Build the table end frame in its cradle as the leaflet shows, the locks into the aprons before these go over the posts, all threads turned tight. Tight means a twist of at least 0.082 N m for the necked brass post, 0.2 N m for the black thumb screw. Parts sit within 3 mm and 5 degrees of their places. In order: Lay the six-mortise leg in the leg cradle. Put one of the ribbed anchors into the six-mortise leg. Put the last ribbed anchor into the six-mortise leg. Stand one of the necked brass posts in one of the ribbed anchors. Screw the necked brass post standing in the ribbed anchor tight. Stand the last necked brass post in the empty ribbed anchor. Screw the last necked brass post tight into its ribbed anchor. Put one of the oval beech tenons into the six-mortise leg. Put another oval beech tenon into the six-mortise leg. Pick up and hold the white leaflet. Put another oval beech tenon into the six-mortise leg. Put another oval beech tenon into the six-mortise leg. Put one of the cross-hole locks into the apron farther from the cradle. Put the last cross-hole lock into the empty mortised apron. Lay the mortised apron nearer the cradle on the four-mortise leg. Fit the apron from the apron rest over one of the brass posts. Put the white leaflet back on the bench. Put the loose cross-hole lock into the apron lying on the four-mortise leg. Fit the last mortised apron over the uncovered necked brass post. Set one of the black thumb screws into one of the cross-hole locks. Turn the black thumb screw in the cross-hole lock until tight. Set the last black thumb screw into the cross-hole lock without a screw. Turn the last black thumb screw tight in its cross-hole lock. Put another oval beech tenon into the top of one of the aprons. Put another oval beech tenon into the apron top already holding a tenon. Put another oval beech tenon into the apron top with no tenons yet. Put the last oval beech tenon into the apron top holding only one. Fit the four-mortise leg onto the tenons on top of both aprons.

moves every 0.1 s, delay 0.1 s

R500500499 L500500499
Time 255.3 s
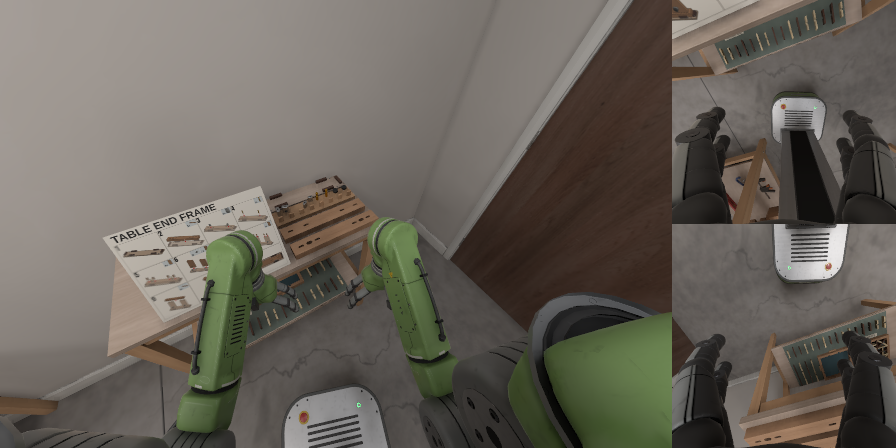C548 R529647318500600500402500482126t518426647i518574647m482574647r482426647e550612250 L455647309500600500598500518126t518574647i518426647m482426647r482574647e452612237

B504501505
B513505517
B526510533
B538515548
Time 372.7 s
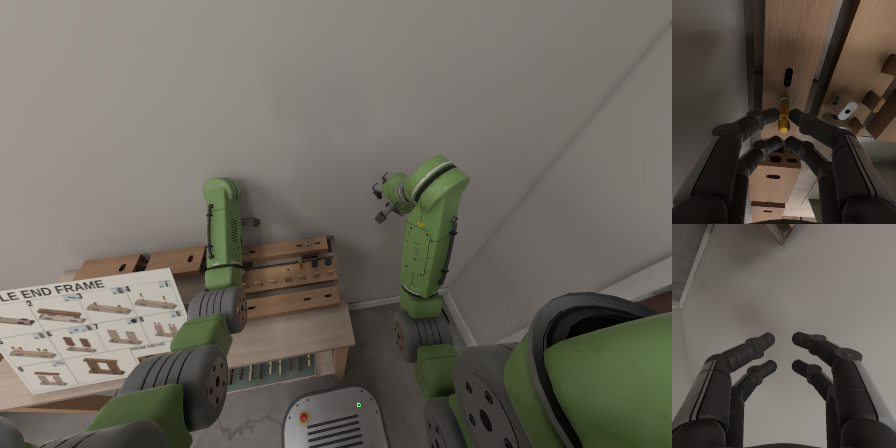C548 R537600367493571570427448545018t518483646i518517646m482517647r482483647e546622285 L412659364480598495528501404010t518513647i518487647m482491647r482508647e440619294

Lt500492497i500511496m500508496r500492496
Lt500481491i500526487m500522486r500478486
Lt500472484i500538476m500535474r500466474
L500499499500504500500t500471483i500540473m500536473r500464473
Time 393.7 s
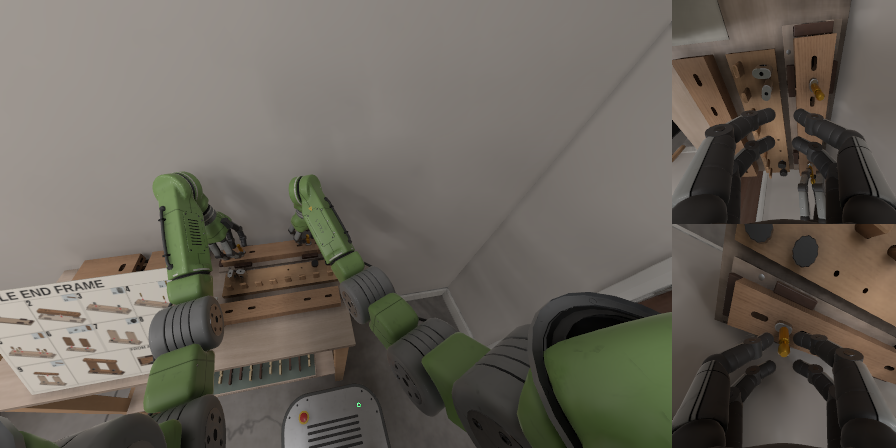C549 R473658378486598516426500433021t519481646i518518647m482518647r482482646e520614303 L423644353521598502494500600019t519518646i518482646m482482646r482518646e435608282

R498499493500442500500
R500498493501445500500
R500498495500464500500
R501500497500486500500
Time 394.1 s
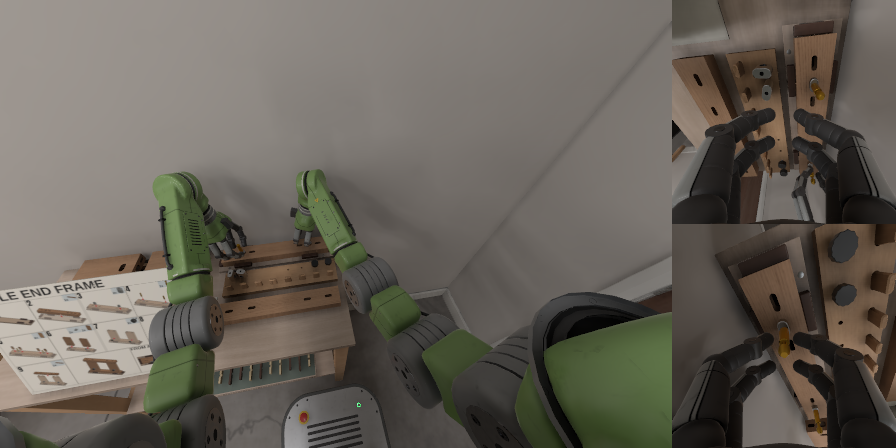C549 R471658376479598501497501400021t519481646i518518647m482518647r482482646e520610307 L423644353521598502494499600019t519518646i518482646m482482646r482518646e435608283

hold
hold
R501498499
R501499499500500500500
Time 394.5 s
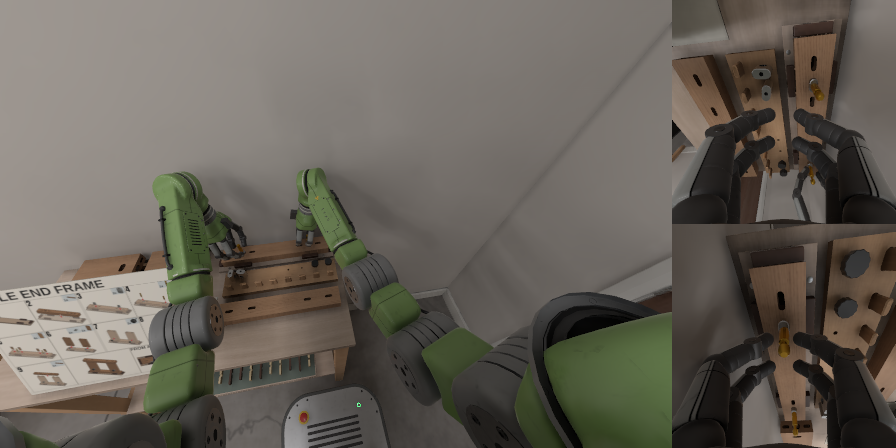C549 R472658375479598499510501400021t519481646i518518647m482518647r482482646e520609308 L423644352521598502494500600019t519518646i518482646m482482646r482518646e435608282

Rt500504500i500495500m500495500r500505500
hold
Rt500504500i500495500m500495500
Rt500504500i500495500m500495500r500505500
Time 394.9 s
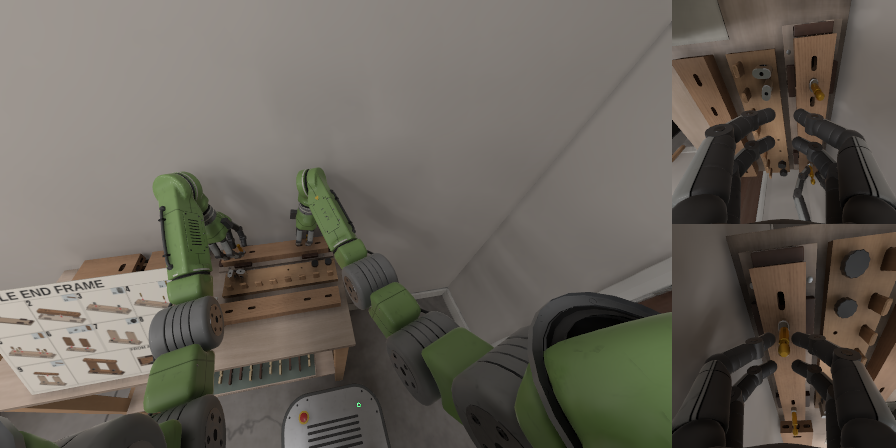C549 R472658375479598499510501401015t519484646i518515647m482515647r482485646e520608308 L423644352521598502494500600019t519518646i518482646m482482646r482518646e435608282

Rt500504500i500495500m500495500r500505500
Rt500504500i500499500r500504500
Rt500506497i500489495m500490496r500509496
Rt500515492i500476487m500479488r500520488
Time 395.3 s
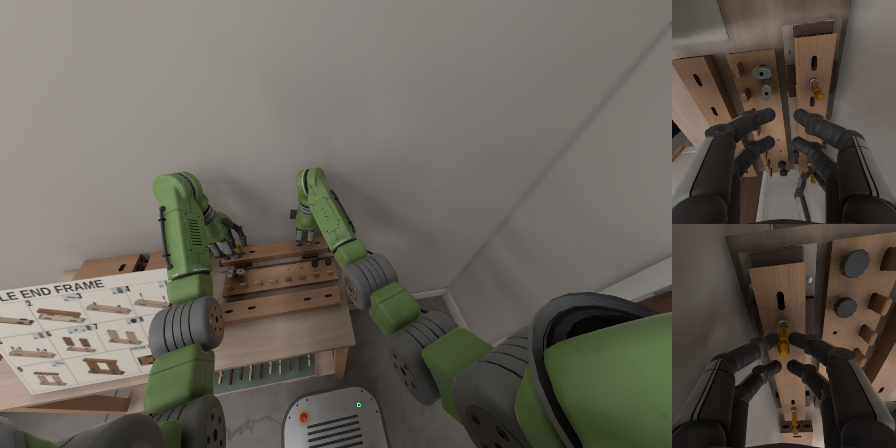C549 R472658375479598499510501400009t519488647i518513647m482510647r482490647e520609308 L423644353521598502494500600019t519518646i518482646m482482646r482518646e435608282

R501500501500513500500t500519489i500470482m500474484r500525484
R502500504500535500500t500517491i500472485m500479487r500521488
R503500505500553500500t500518490i500470482m500477485r500523486
R504500506501559501500t500520489i500467480m500474483r500525484
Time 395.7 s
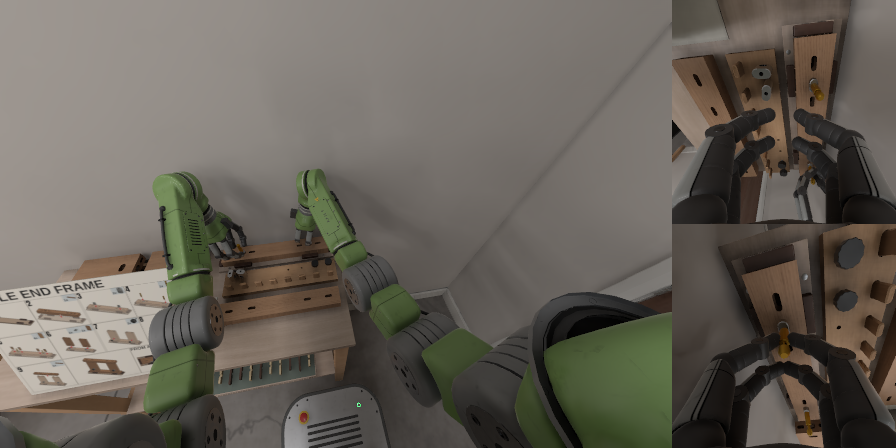C549 R472658376480598503488500401005t519490645i518511646m482505644r482495643e520610307 L423644352521598502494500600019t519518646i518482646m482482646r482518646e435608282

R505500505501560501500t500522488i500466479m500473482r500527483
R506499504500560501500i500465478m500472482r500528482
R507500504500560500500
R508500502500560500500
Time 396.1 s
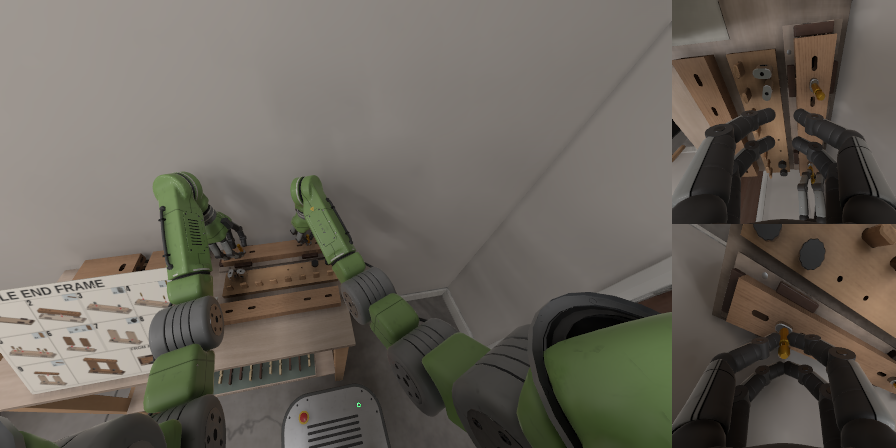C548 R473658379488598518418500443005t519490645i518511646m482505643r482495643e519615303 L423644353521598502494500600019t519518646i518482646m482482646r482518646e435608283

R508499501500560500500
R509500499500560500500
R509500498500560500500i500466479m500473482r500527483
R508500497500560500500
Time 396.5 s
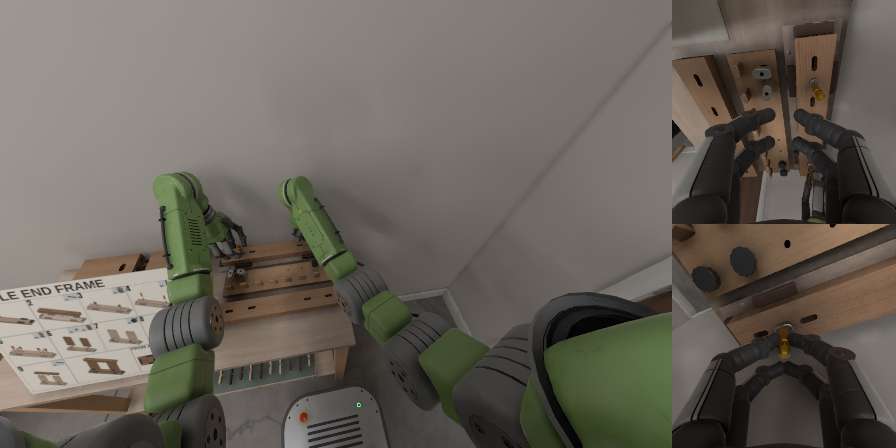C548 R477658380505598521403500525005t519490645i518511646m482505643r482495643e515614304 L423644353521598502494499600019t519518646i518482646m482482646r482518646e435608283

R507500495500560500500
R507500494500560501500
R505499495500548500500e495482511
R504499497500525500500
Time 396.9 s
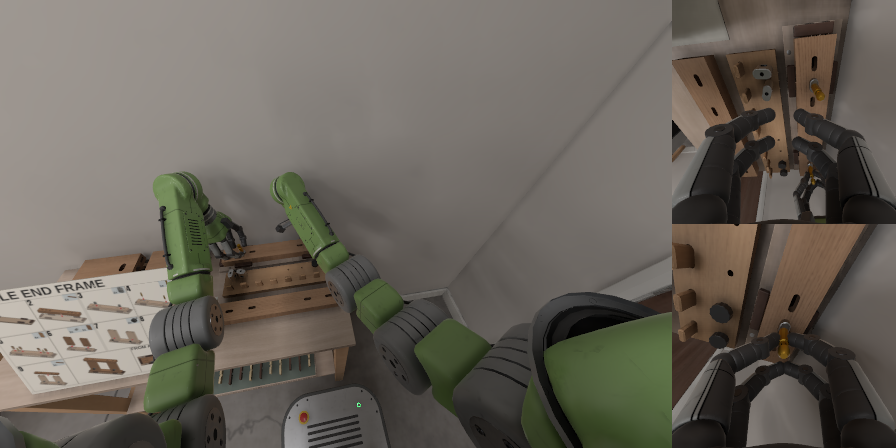C548 R479658377518598510455499589005t519490645i518511646m482505643r482495643e511609308 L423644353521598502494499600019t519518646i518482646m482482646r482518646e435608283

hold
hold
R503500500500500500500i500467480m500473483
hold
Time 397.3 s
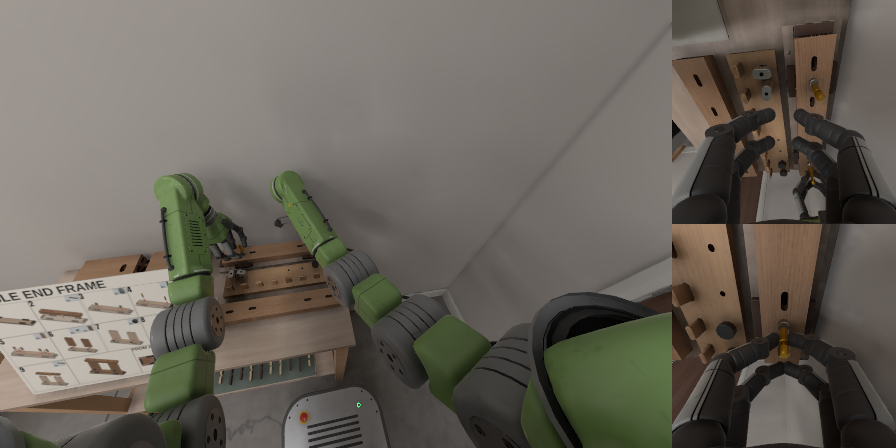C549 R480659376520598506476499597005t519490645i518510646m482505643r482495643e511607309 L423645353521598502494499600019t519518646i518482646m482482646r482518646e435608282

hold
R504499500500498500500t500511495i500482492m500486493r500514493
R504498501500496500500t500499500i500499500m500499500r500501500
R504498501500494500500i500501500m500501500r500499500
